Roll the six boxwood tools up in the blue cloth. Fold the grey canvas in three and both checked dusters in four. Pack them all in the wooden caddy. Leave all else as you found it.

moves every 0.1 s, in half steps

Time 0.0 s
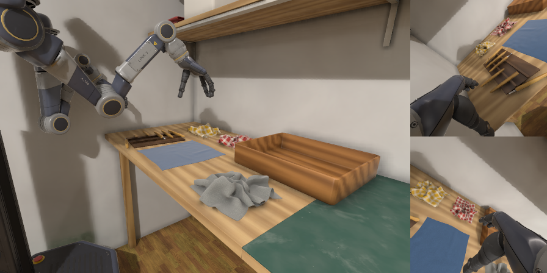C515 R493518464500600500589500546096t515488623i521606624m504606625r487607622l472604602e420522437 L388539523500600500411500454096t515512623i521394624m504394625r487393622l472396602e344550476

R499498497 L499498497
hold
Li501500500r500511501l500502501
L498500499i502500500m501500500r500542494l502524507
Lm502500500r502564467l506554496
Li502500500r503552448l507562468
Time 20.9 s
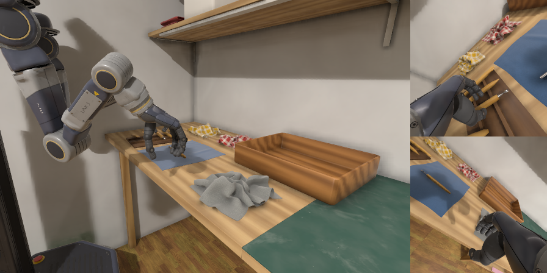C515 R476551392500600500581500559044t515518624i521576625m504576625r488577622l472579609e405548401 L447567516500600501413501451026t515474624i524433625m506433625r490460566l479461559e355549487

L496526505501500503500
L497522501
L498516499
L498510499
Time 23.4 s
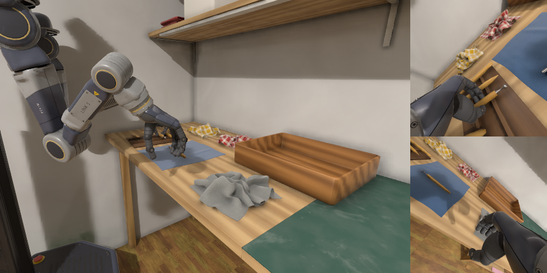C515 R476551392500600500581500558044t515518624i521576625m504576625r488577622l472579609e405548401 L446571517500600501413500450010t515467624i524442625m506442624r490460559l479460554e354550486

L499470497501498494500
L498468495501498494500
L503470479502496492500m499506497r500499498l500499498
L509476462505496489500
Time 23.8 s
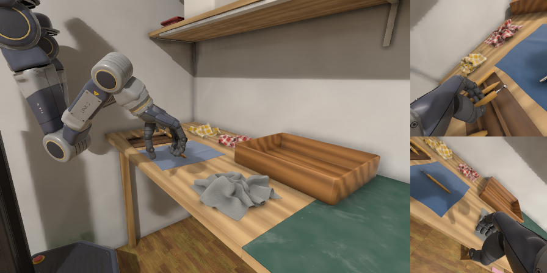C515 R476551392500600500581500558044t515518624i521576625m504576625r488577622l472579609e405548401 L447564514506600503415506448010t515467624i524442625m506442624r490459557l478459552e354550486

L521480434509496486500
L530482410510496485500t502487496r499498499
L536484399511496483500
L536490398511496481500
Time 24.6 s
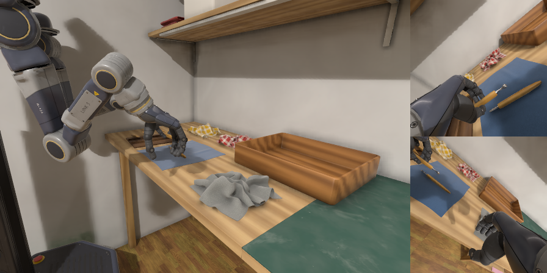C515 R476552392500600500581500559044t515518624i521576625m504576625r488577622l472579609e405548401 L463563477527594519422533446010t515467624i524442625m506442624r490457556l478458551e359549484

L533524432508498488500
L528524438505498489500
L523522449504498491500
L517518461503498493500
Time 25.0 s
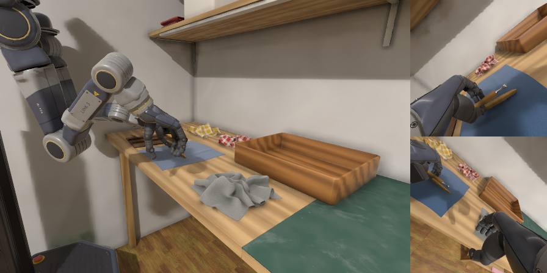C515 R476552392500600500581500558044t515518624i521576625m504576625r488577622l472579609e405548401 L470568465534591524426541447010t515467624i524442625m506442624r490457556l478458551e367547482

L508510479
L501502494
L498498499500500500500
hold
hold
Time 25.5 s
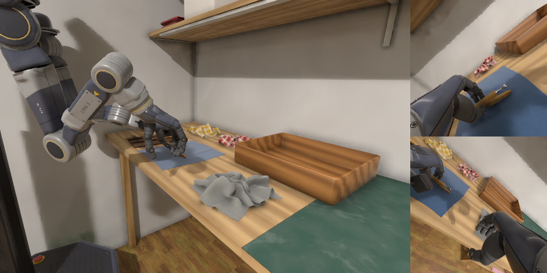C515 R476552392500600500581500559044t515518624i521576625m504576625r488577622l472579609e405548401 L471569463534591525427542447010t515467624i524442625m506442624r490457556l478458551e369546481

L499502502500502500500
L499508502500504500500
L497512501500504500500
L496514503500504500500
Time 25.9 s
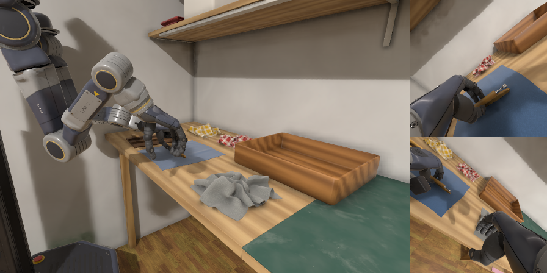C515 R476552392500600500581500559044t515518624i521576625m504576625r488577622l472579609e405548401 L471571463535591524425542449010t515467624i524442625m506442624r490457556l478458551e368546481

L497512501500504500500
L497510501500504500500
hold
hold
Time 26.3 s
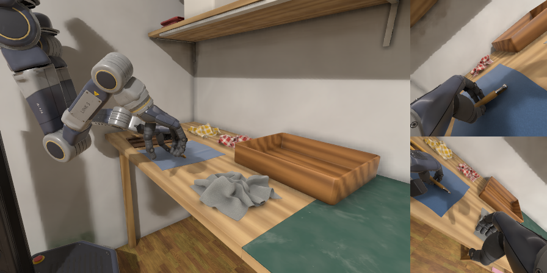C515 R476552392500600500581500559044t515518624i521576625m504576625r488577622l472579609e405548401 L471573463535591523424542450010t515467624i524442625m506442624r490457556l478458551e367547482

hold
Lt501493498i499503499m500503499
Lt500499500i500501500m500501500
Lt500501500i500499500m500499500
Lt500502500i500497500m500497500
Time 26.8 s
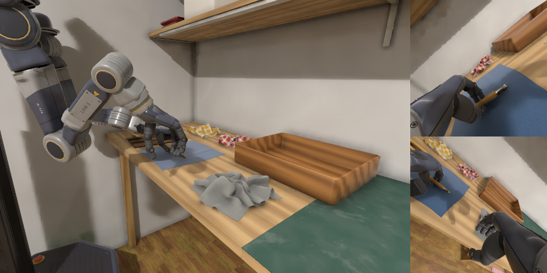C515 R476552392500600500581500559044t515518624i521576625m504576625r488577622l472579609e405548401 L471573463535591523424542450012t515469624i524441625m506442625r490457556l478458551e367547482

Lt500503500i500496500m500496500
Lt500503500i500496500m500496500
Lt500502500i500496500m500496500r500501502l500501501
Lr500502504l500501504
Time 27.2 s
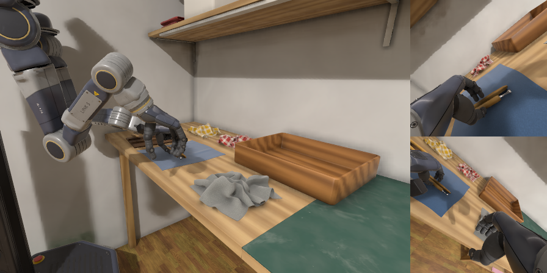C515 R476552392500600500581500559044t515518624i521576625m504576625r488577622l472579609e405548401 L471573463535591523424542450020t515472624i524436625m506436624r490458557l478459551e367547482

Li500498500m500498500r500503505l500501503
Lm500498501r500501506l501501505
Lt500501500
Lr500500504l500500503
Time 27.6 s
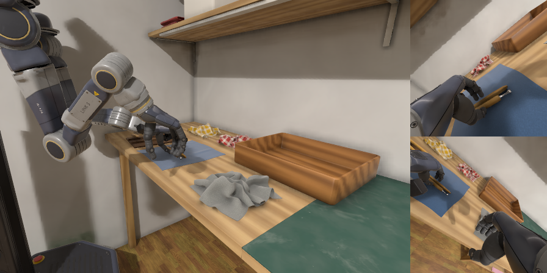C515 R476552392500600500581500559044t515518624i521576625m504576625r488577622l472579609e405548401 L471573463535591523424542450022t515472624i524435625m506434625r490459563l478460557e367547482

Ll500500502
Lr500500502
Lr500500502
L497492501l501500501
L493476501
L489464504499500502500
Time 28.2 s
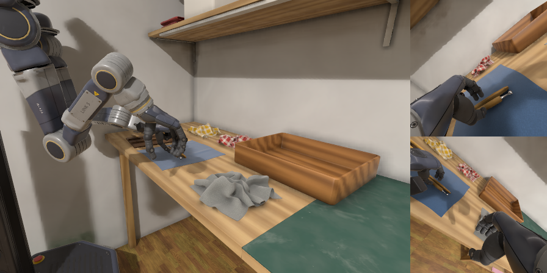C515 R476552392500600500581500559044t515518624i521576625m504576625r488577622l472579609e405548401 L471570463535591523424542450023t515472624i524435625m506434625r490460566l479460559e367547482

L488460507l500501501
L489466517499500502500
L487476531498500504500
L484484550
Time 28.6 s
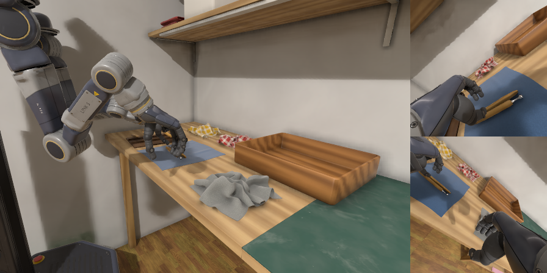C515 R476552392500600500581500559044t515518624i521576625m504576625r488577622l472579609e405548401 L468563467533592522423540450023t515472624i524435625m506434625r490460566l478461560e365547482

L481486571496500503500
L478488587
L474488599498502504500
L473490600498502504500
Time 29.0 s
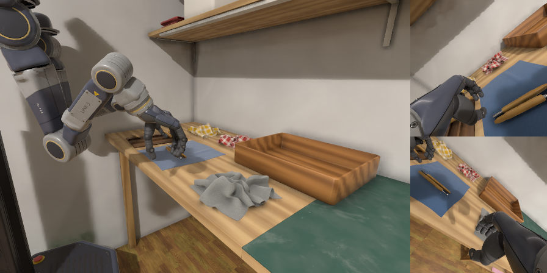C515 R476552392500600500581500559044t515518624i521576625m504576625r488577622l472579609e405548401 L464561482531593520422537449023t515472624i524435625m506434625r490460566l478461560e356549484

L474494599498500504500
L475496592
L478498583499500502500
L478504574498500504500
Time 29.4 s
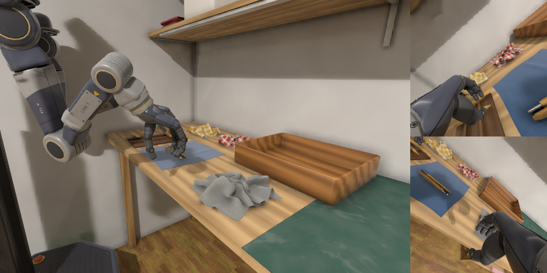C515 R476551392500600500581500559044t515518624i521576625m504576625r488577622l472579609e405548401 L459560505529594518421534449023t515472624i524435625m506434625r490460566l478461560e350550483

L478512569498502504500
L480518564498502504500
L483522554501502503500
L488524539
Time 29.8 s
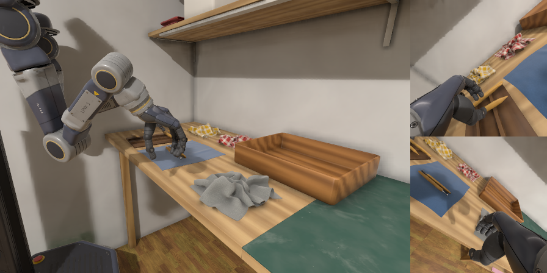C515 R476551392500600500581500559044t515518624i521576625m504576625r488577622l472579609e405548401 L455564519526595517419532450023t515472624i524435625m506434625r490460566l478461560e348550482

L494524517499500502500
L497522505
L502520501
L500520500
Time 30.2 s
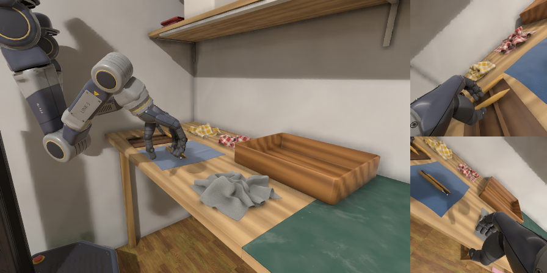C515 R476551392500600500581500559044t515518624i521576625m504576625r488577622l472579609e405548401 L454569522525595517419530450023t515472624i524435625m506434625r490460566l478461560e347550481

L500516500
L498512499
hold
hold
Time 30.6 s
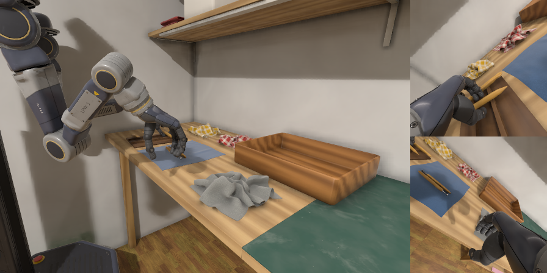C515 R476551392500600500581500559044t515518624i521576625m504576625r488577622l472579609e405548401 L454572522526595517419531450023t515472624i524435625m506434625r490460566l478461560e346550481

hold
Lt500496500i499504500m500505500
hold
Lt500496500i500504500m500505500
Lt500496500i500504500m500505500
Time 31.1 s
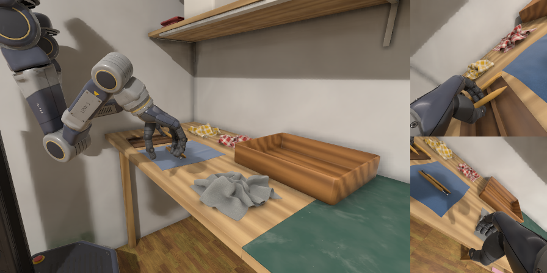C515 R476551392500600500581500559044t515518624i521576625m504576625r488577622l472579609e405548401 L454572522526595517419531450014t515468624i524439625m506439626r490460566l478461560e346550481

Lt500496500i500504500m500505500
Lt500501500i500504500m500506499
Lt500499500i500501500m500501499
Lt501493498i500502499m500502498r500500499l500500499
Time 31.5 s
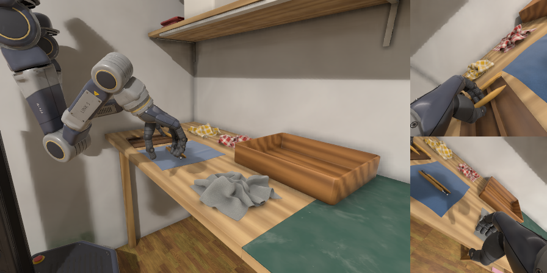C515 R476551392500600500581500559044t515518624i521576625m504576625r488577622l472579609e405548401 L454572522526595517419531450012t515469625i524442625m506443625r490460566l478461560e346550481

Lt501486496i499503498m500503498r500500497l501500497
Lt501484495i499505498m500506498
Li499506498r500500497l501499497
Lt501487496m500507497r500500497l501499497
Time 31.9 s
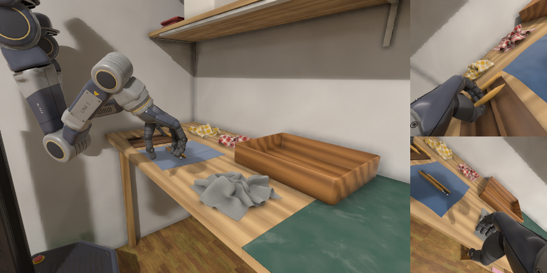C515 R476551392500600500581500559044t515518624i521576625m504576625r488577622l472579609e405548401 L454572522526595517419531450009t515466624i524441625m506442626r490460563l479461556e346550481

hold
Lr500500497l500500498
Lr500500497l500500498
L500494500
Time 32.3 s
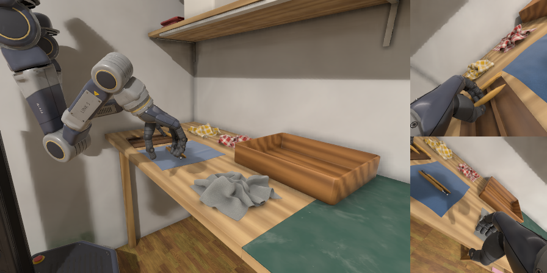C515 R476551392500600500581500559044t515518624i521576625m504576625r488577622l472579609e405548401 L454572522525595517419531450009t515466624i524442625m507442625r490460560l479460553e346550481

L498484499r500499497l500499498
L499474497499500497500
L499468497
L500470491
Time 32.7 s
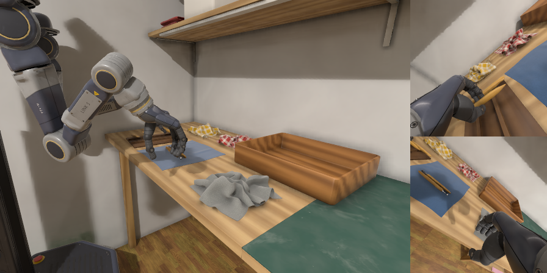C515 R476551392500600500581500559044t515518624i521576625m504576625r488577622l472579609e405548401 L454567521527595517419531450009t515466624i524442625m507442625r490459557l479459552e347550482

L502474481r500499499l500499499
L504480460
L506482434501500498500
L507486412502500496500r499499499
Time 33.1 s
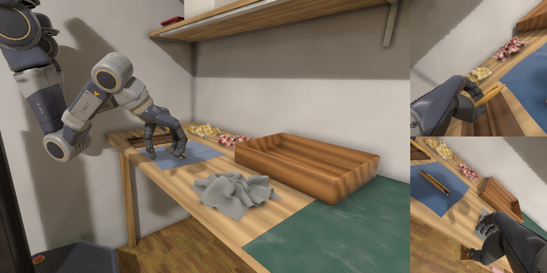C515 R476551392500600500581500559044t515518624i521576625m504576625r488577622l472579609e405548401 L456562510528595517420532450009t515466624i524442625m507442625r490458556l478458551e347550482

L510486398502498496500
L513490395
L515494405501500498500
L517500415
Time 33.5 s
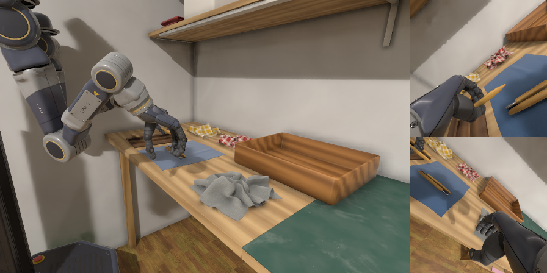C515 R476551392500600500581500558044t515518624i521576625m504576625r488577622l472579609e405548401 L459561491529594518420534450009t515466624i524442625m507442625r490458556l478458551e350550482

L520502418e542494514
L521508421
L522514424
L522518426
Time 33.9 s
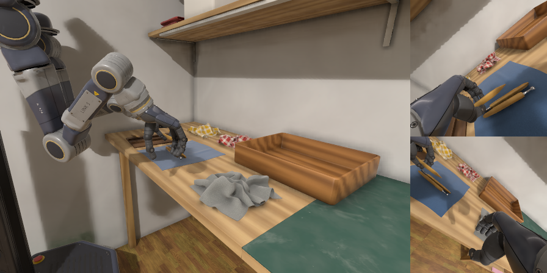C515 R476551392500600500581500559044t515518624i521576625m504576625r488577622l472579609e405548401 L464563473529594518421534450009t515466624i524442625m507442625r490458556l478458551e360549484

L521518434
L515520447
L509520464
L504520482
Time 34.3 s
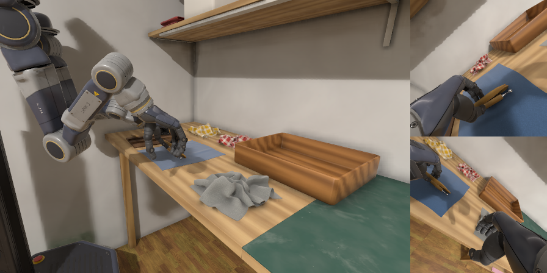C515 R476552392500600500581500559044t515518624i521576625m504576625r488577622l472579609e405548401 L467567462529594518421534450009t515466624i524442625m507442625r490458556l478458551e368547483

L501518494
L498518499
L497516501
L497512501
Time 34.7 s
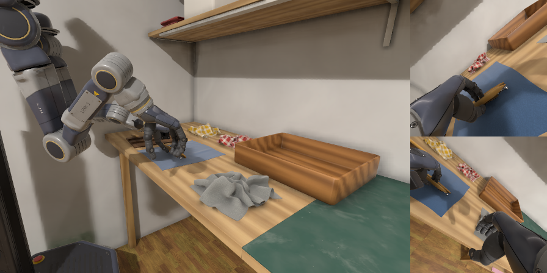C515 R476552392500600500581500559044t515518624i521576625m504576625r488577622l472579609e405548401 L468572461529594518420534450009t515466624i524442625m507442625r490458556l478458551e367547482

hold
hold
hold
Lt501493498i499503499m499504499
Lt500499500i500501500m500501500
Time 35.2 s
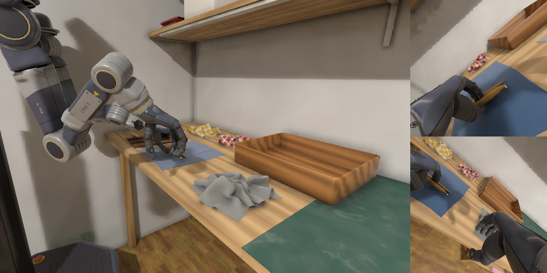C515 R476552392500600500581500559044t515518624i521576625m504576625r488577622l472579609e405548401 L468572461529594518420534450009t515466624i524442625m507442625r490458556l478458551e367547482

Lt500501500i500499500m500499500
Lt500502500i500497500m500497500
Lt500503500i500496500m500496500
Lt500505500i500494500m500493500r500501502l500501501
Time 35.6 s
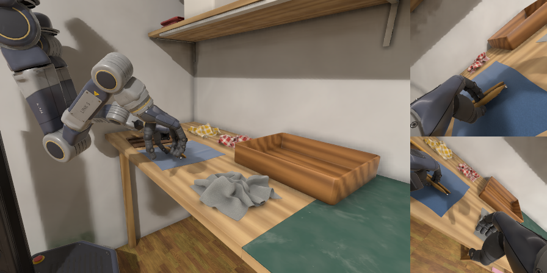C515 R476552392500600500581500559044t515518624i521576625m504576625r488577622l472579609e405548401 L468572461529594518420534450013t515468624i524440625m507440626r490458556l478458551e367547482

Lt500504500r500501504l500502504
Ll501503504
Lr500501506l501501505
Li500499500
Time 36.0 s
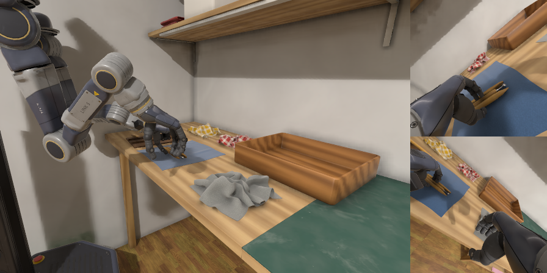C515 R476552392500600500581500559044t515518624i521576625m504576625r488577622l472579609e405548401 L468572461529594518420534450023t515472624i524434625m507434626r490459561l478461555e367547482

Lr500501505l500500503
Lr500500502
Lr500500502l500500502
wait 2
L496480503l501500501
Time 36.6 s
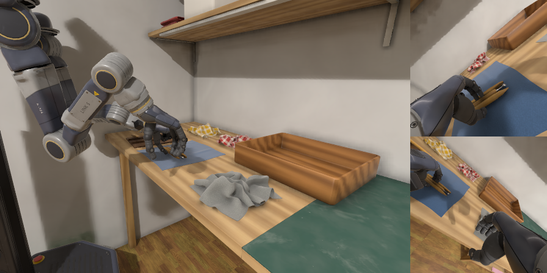C515 R476552392500600500581500559044t515518624i521576625m504576625r488577622l472579609e405548401 L468572461529594518420534450024t515472624i524434625m507434626r490460566l478461559e367547482

L493462505499500502500
L490458506
L488464507499500502500
L482474518499500502500
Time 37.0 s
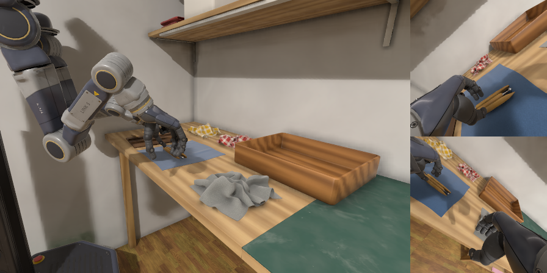C515 R476552392500600500581500559044t515518624i521576625m504576625r488577622l472579609e405548401 L466564462528594517420533450024t515472624i524434625m507434626r490460566l479461560e367547483

L476482531496502503500
L468488547496502503500
L460490560496502503500
L453492573496502503500
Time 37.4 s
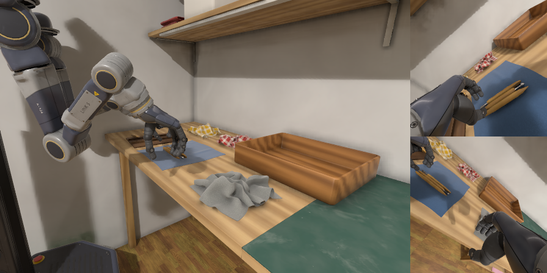C515 R476552392500600500581500559044t515518624i521576625m504576625r488577622l472579609e405548401 L461562470526595515419530450024t515472624i524434625m507434626r490460566l479461560e358549484

L449492582496504503500
L444492588496504503500
L441494594496504503500
L443494595496504503500
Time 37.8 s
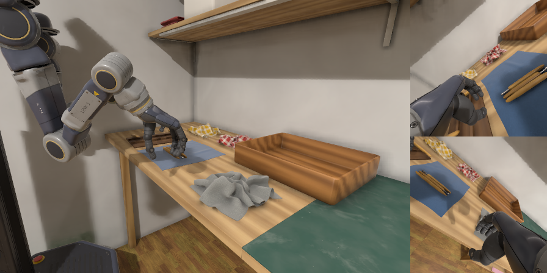C515 R476551392500600500581500559044t515518624i521576625m504576625r488577622l472579609e405548401 L449560488524596511417527452024t515472624i524434625m507434626r490460566l479461560e342550480

L444496593496504505500
L448496588496506505500
L452498581496506505500
L458500573496504505500
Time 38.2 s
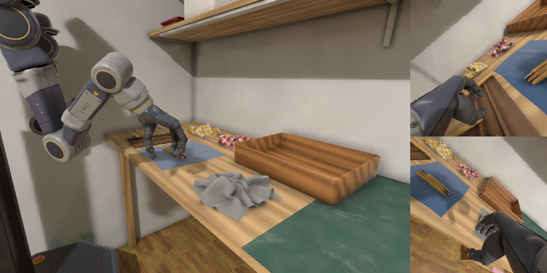C515 R476551392500600500581500559044t515518624i521576625m504576625r488577622l472579609e405548401 L438559508522597507414523454024t515472624i524434625m507434626r490460566l479461560e336550474

L461506566496504505500
L463514562496504505500
L466522561495504506500
L469528554495504506500
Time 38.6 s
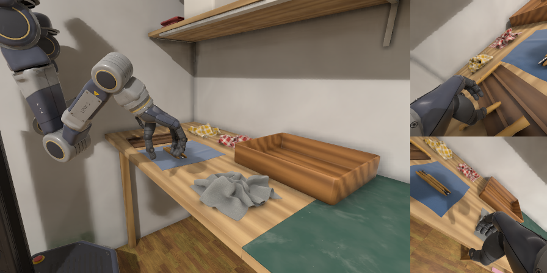C515 R476551392500600500581500559044t515518624i521576625m504576625r488577622l472579609e405548401 L429563524518598501412517456024t515472624i524434625m507434626r490460566l479461560e339550474

L477530542496502505500
L486530524
L493526510
L496524500
